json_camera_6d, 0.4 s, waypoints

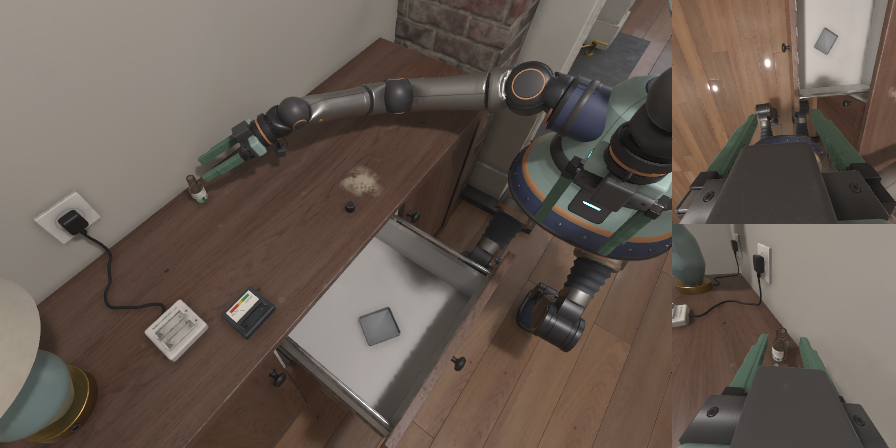R -287 -125 839, -86 49 13, -36 -77 53, 46. L 341 8 542, 4 56 83, -78 -51 38, 80. Camera 932, -4 -55 -83
{"right": {"position": [-0.287, -0.125, 0.839], "rotation": [-0.363, -0.412, -0.836, -0.356, -0.768, 0.533], "gripper": 0.046}, "left": {"position": [0.341, 0.008, 0.542], "rotation": [-0.631, 0.658, -0.411, -0.775, -0.508, 0.375], "gripper": 0.080}}

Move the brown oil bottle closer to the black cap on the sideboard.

{"right": {"position": [-0.326, -0.097, 0.847], "rotation": [-0.356, -0.413, -0.838, -0.356, -0.769, 0.530], "gripper": 0.046}, "left": {"position": [0.341, 0.008, 0.541], "rotation": [-0.630, 0.659, -0.411, -0.775, -0.508, 0.375], "gripper": 0.080}}
